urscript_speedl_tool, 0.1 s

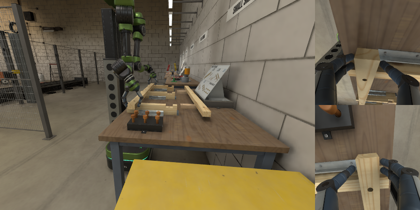R -151 235 787, -1 100 -1, -100 -1 9, 57, tips 0 -37 146, 12 37 147, -12 37 147. L -62 238 1724, -5 94 -34, 100 1 -10, 58, tips 0 37 145, 12 -38 147, -12 -38 147. Base. Camera 306, 0 29 96, 100 -1 0

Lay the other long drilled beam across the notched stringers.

speedl(in_tool([-0.001, 0.002, -0.013, 0.00, 0.00, 0.00]), a=5) # right
rq_move(132) # right
set_thumb([0.000, 0.000, 0.000]) # right
set_index([0.000, 0.000, 0.000]) # right
set_middle([0.000, 0.000, 0.000]) # right
speedl(in_tool([-0.003, -0.002, -0.014, 0.00, 0.00, 0.00]), a=5) # left
rq_move(134) # left
set_thumb([0.000, 0.000, 0.000]) # left
set_index([0.000, 0.000, 0.000]) # left
set_middle([0.000, 0.000, 0.000]) # left
set_base([0.000, 0.000, 0.00])
